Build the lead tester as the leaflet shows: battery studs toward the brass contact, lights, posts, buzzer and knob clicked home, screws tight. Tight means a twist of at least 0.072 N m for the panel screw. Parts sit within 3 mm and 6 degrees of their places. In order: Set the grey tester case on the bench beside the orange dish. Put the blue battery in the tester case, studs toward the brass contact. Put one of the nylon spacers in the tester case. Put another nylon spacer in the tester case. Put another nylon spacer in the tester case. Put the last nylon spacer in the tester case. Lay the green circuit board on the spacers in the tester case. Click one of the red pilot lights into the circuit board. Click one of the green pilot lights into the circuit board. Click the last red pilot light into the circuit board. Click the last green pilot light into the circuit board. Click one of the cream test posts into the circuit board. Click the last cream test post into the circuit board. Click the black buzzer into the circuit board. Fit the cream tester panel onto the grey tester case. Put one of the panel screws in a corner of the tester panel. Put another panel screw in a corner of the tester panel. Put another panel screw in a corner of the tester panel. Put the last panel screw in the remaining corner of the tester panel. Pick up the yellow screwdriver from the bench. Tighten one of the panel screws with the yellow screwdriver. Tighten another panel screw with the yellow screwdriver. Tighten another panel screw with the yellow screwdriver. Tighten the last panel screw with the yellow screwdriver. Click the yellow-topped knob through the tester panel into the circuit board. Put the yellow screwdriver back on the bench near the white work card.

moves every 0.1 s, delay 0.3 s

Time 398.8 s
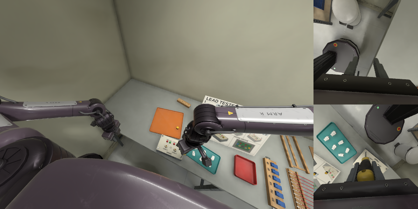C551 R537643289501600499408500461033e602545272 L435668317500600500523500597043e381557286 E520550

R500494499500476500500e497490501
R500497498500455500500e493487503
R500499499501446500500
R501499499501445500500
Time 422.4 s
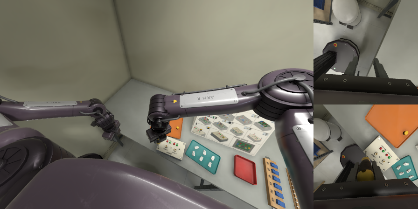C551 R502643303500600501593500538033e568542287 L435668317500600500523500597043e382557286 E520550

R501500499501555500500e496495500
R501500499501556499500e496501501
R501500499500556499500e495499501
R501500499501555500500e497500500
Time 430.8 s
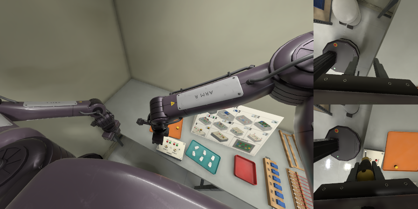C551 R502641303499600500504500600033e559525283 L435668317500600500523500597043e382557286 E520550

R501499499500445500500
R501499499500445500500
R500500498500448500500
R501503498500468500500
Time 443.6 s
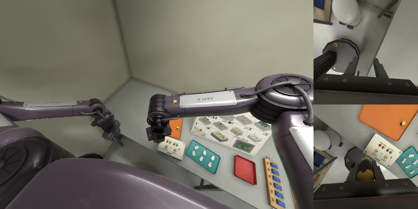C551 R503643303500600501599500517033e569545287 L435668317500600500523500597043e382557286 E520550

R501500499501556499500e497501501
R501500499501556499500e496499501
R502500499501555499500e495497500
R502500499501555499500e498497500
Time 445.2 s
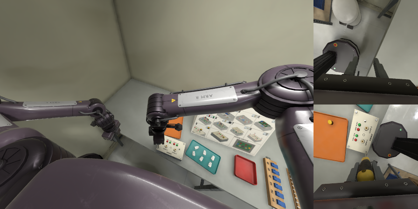C551 R503641303502600500511500401033e566540287 L435668317500600500523500597043e382557286 E520550

R501499499500445500500
R500499498500445500500
R500499498500445501500
R500499498500444501500
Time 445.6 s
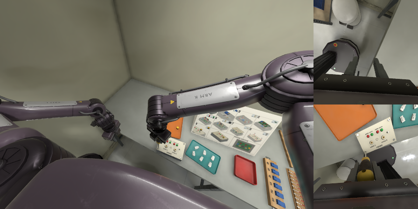C551 R503642303502600501588499452033e562532285 L435668317500600500523500597043e382557286 E520550

R501499499500444500500
R501499499500445500500e497496499
R500498499500445500500e501500500
R501499499500445500500e499499500
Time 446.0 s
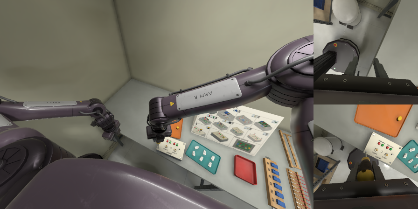C551 R503642303500600502597499525033e560527284 L435668317500600500523500597043e382557286 E520550

R501499499500445500500e501502501
R500499498500445501500e501503501
R501499498500444501500e499501500
R501499499500444500500e499501500
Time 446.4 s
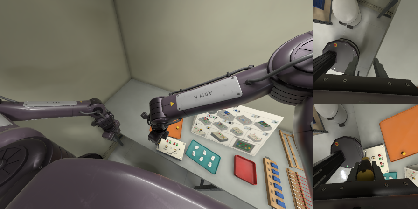C551 R503642303500600501545499589033e559525283 L435668317500600500523500597043e382557286 E520550

R501499499500445500500e499503501
R500499498500445500500e496499500
R501499498500445500500
R501500498500444500500
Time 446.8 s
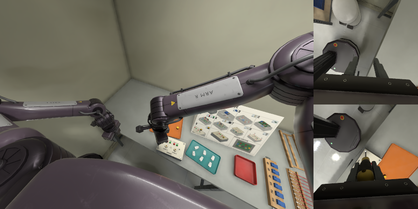C551 R503641303499600499452500588033e560525283 L435668317500600500523500597043e382557286 E520550

R500500498500448500500
R501502499500469500500
R501505499500493500500
R501504499500522500500
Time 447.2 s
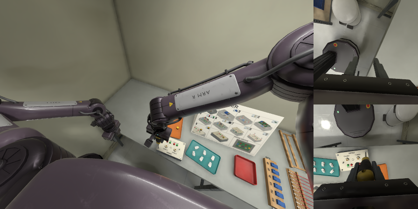C551 R503642303500600499405500532033e556521282 L435668317500600500523500597043e382557286 E520550

R501501498500545501500e516519508
R501500498500554501500e524529511
R501500499500556501500
R501500499500556501500
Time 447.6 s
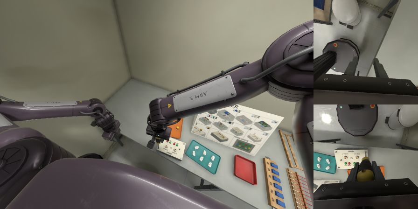C551 R503643303500600499408500539033e554522282 L435668317500600500523500597043e382557286 E520550

R500500499500555500500
R500500499500555500500
R500500499500556501500
R501500499500555501500e506515502
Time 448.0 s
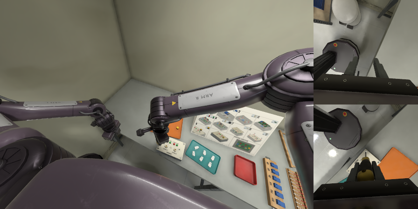C551 R502643303499600500479500598033e564534286 L435668317500600500523500597043e382557286 E520550

R500500499501555500500
R500500499501556500500
R501500500501556500500e505514501
R501500500500555500500e501508501
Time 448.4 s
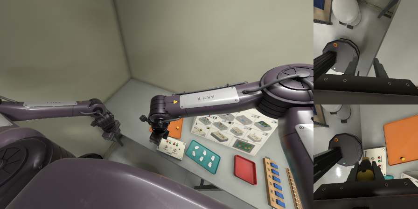C551 R503643303499600500551500586033e567540287 L435668317500600500523500597043e382557286 E520550

R501500500501555500500e497504501
R501500499501555500500e496496500
R501500499501556500500
R501500499501556499500e496501501
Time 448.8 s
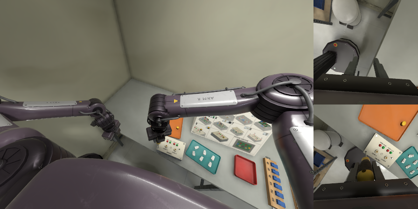C551 R503643303500600501599500517033e569545287 L435668317500600500523500597043e382557286 E520550

R501500499500555499500e495498501
R501500499500555499500e495498501
R501500498501555499500e496500501
R501500498501555499500e497497500
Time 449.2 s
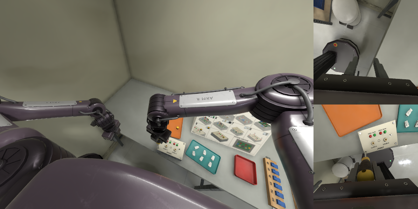C551 R503643303501600501577500437033e568545287 L435668317500600500523500597043e382557286 E520550

R501500498500552500500
R501500499500532500500
hold
R501500498500502500500
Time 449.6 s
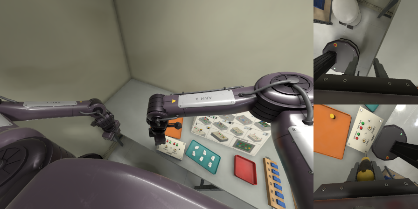C551 R503643303501600500504500400033e567544287 L435668317500600500523500597043e382556286 E520550

R501500498
hold
hold
R501497499e496491500
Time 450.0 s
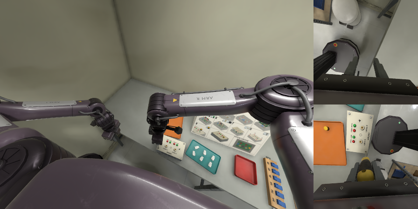C551 R503643303501600500485500401033e568546287 L435667317500600500523500597043e382557286 E520550

R501494498500495499500e492485500
R500494498500476499500e490479499
R500497499501455500500e492481498
R500498499500446500500
R501498499500445500500
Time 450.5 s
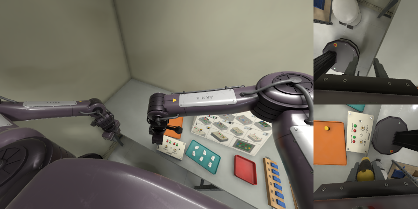C551 R503642303502600499488500401033e567543287 L435668317500600500523500597043e382557286 E520550

R501499499500445501500
R501499499500445501500
R500499499500445500500
R500499498501445500500
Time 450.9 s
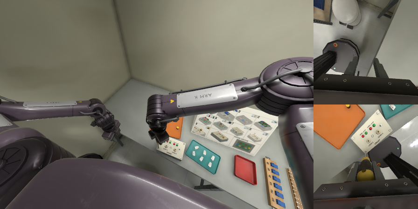C551 R503642303502600501560499420033e564535286 L435668317500600500523500597043e382557286 E520550

R500499498501444500500e488481494
R501499498500444500500e490485495
R501499499500445500500e499497499
R501499499500445500500e501502501
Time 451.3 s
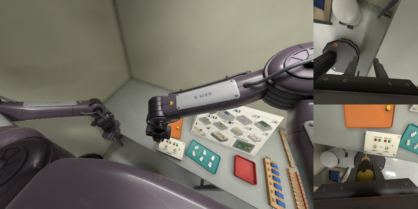C551 R503642303501600502600499492033e561529284 L435668317500600500523500597043e382557286 E520550

R501499499500445500500e499500500
R501499499500445500500e500500500
R500499498500445500500e501503501
R500499498500445500500e499502501
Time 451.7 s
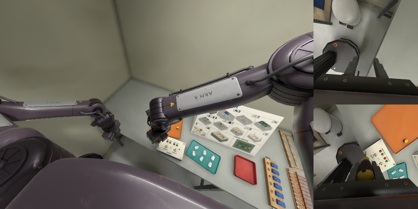C551 R503642303500600502571499571033e559525283 L435668317500600500523500597043e382557286 E520550

R501499498500444500500e499502501
R501499499500444500500e500503501
R501499499500445500500e496500500
R501499499500445500500
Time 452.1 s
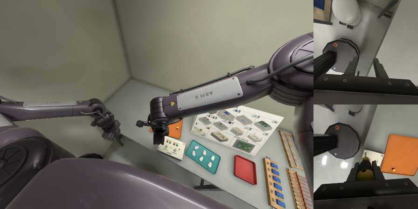C551 R502642303499600501494499600033e559525283 L435668317500600500523500597043e382557286 E520550

R500499498500444500500
R500500498500448500500
R501503498500468500500
R501505499500493500500
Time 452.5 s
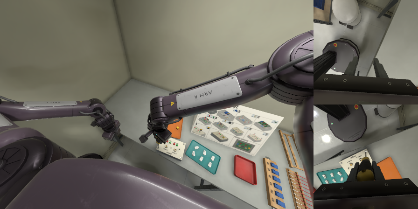C551 R502642303499600499414500552033e556522282 L435668317500600500523500597043e382557286 E520550

R501504499500520500500
R501501499500540500500
R501500499500547501500e520524509
R501500499500549501500
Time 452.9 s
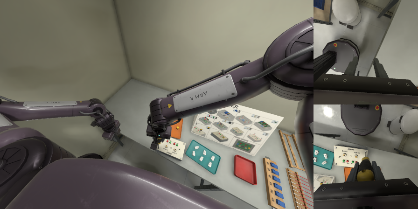C551 R503643303500600499401500517033e553521282 L435668317500600500523500597043e382557286 E520550

R501500499500549501500
R500500499500549500500
R500500499500549500500
R500500499500549500500
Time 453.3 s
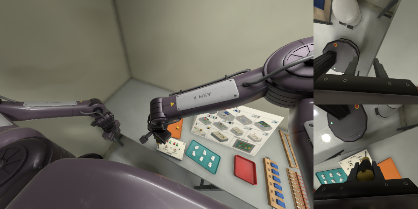C551 R503643303499600500433500575033e561529285 L435668317500600500523500597043e382557286 E520550

R500500499500548501500
R501500499501548501500
R501500499501549501500e504511501
R500500499501549500500
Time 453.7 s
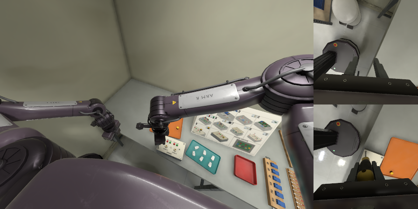C551 R503643303499600500503500600033e565536286 L435668317500600500523500597043e382557286 E520550

R500500499501549500500
R501500500500545500500
R501500500500528500500
hold
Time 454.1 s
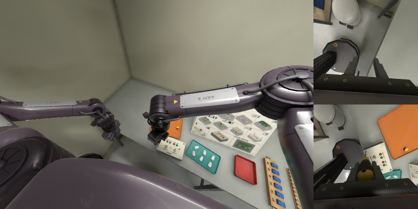C551 R502643303500600501570500571033e568541287 L435668317500600500523500597043e381557286 E520550

R501500499501501500500
hold
R500500499501502500500
R500500499501513500500
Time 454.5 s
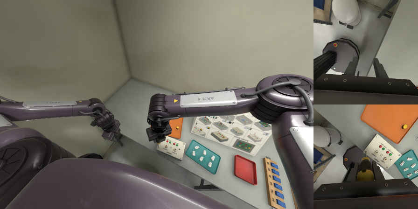C551 R503643303500600501594500534033e569546287 L435668317500600500523500597043e382557286 E520550

R501500499501525500500e496494500
R501500499501530500500
R501500499501530500500e496503501
R501500499501530500500e495496500
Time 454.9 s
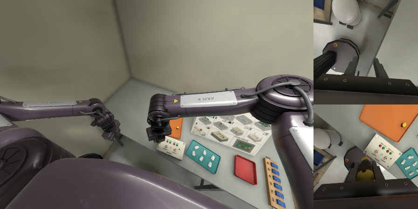C551 R503643303500600501597500526033e569546287 L435668317500600500523500597043e382557286 E520550

R501500499500529500500
R501500499501522499500
R501500499501514499500
R501500499500511500500
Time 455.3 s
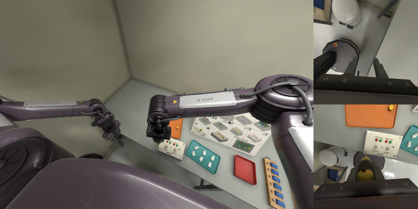C551 R503643303500600501598500480033e568544287 L435668317500600500523500597043e382557286 E520550

R501500499500510500500
R501500499501510500500e496500501
R501500499501510500500e496493500
R501500499501510500500
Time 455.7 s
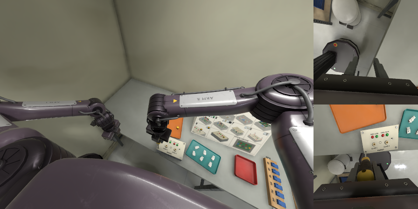C551 R503643303501600501589500455033e569545287 L435667317500600500523500597043e382557286 E520550

R501500499501510499500e497496500
R501500499500510499500
R501500499500510500500
R501500499501510500500
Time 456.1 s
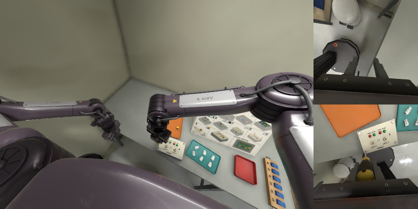C551 R503643303501600501581500441033e568544287 L435668317500600500523500597043e382557286 E520550

R501500499501511500500
R501500499501519500500e496497500
R501500499500525499500e494495501
R501500499500521499500
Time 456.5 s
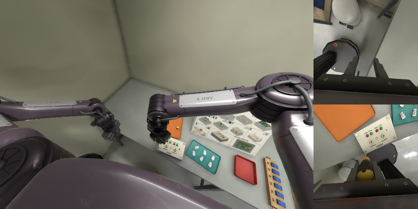C551 R503643303501600501571500429033e568545287 L435668317500600500523500597043e382557286 E520550

R501500498501514499500
R501500498501511500500
R502500499500510500500
R501500499500509500500
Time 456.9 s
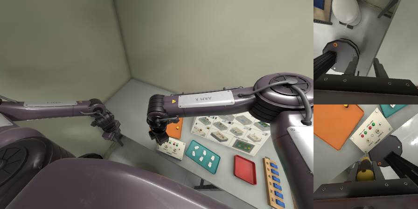C551 R503644303501600500546499411033e568545288 L435669317500600500523500597043e382557286 E520550

R501500498500511499500e496498500
R501500498500519499500e494492500
R501500498501526499500
R501500498500530499500e498502501
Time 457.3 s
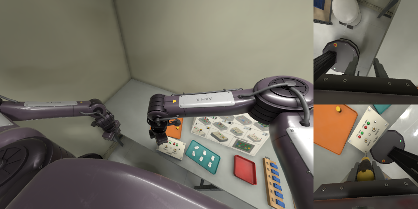C551 R503644303501600500531500405033e568547287 L435669317500600500523500597043e382557286 E520550

R501500499500531500500e496495500
R501500499500530500500
R501500498500530499500
R501500498500531500500e498500500
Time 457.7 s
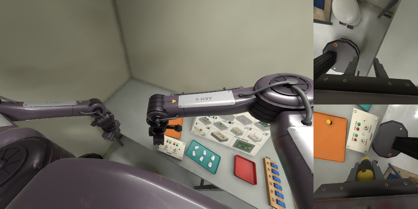C551 R503643303501600500488500401033e568544287 L435668317500600500523500597043e382557286 E520550

R501500498500530500500e497495500
R500499498500491500500e499506501
hold
hold
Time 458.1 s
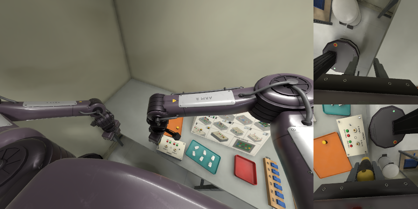C551 R503643303501600499449500414033e568544287 L435668317500600500523500597043e382557286 E520550

hold
hold
R501499499500497500500
R501499499500495500500
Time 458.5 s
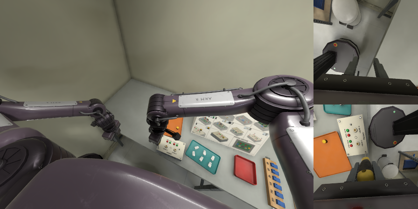C551 R503644303501600499456500410033e568546287 L435668317500600500523500597043e382557286 E520550

R501499499500500500500
R501498499500504500500
R501498499500501500500
R501498499500496500500
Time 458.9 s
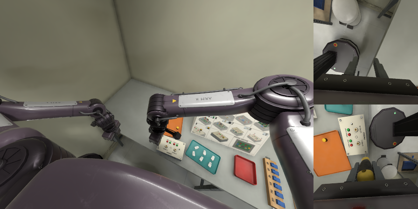C551 R503644303501600499459500409033e568546287 L435668317500600500523500597043e382557286 E520550

R500498498500499500500
R500498498500504500500
R501498499500501500500
R501497499500496500500
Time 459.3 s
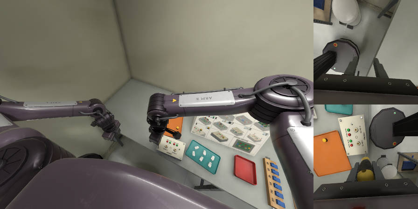C551 R503643303501600499458500409033e568546287 L435668317500600500523500597043e382557286 E520550

R500496499e498491499
R500495498501501500500e498489499
hold
R501498499500501500500
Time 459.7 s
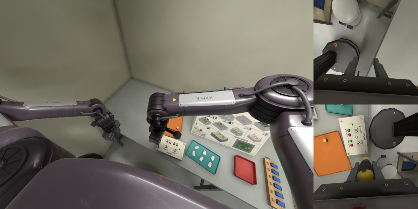C551 R503642303501600499460499409033e568546287 L435668317500600500523500597043e382557286 E520550

R501500499
hold
R500499498500497500500
R501499498500477500500
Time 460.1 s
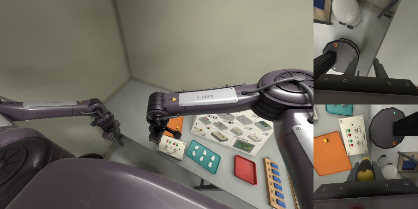C551 R503641303501600499458500409033e568542287 L435668317500600500523500597043e382557286 E520550

R501499499500457500500
R500499499500449500500e492483498
R500499499501447500500
R501499499501446501500
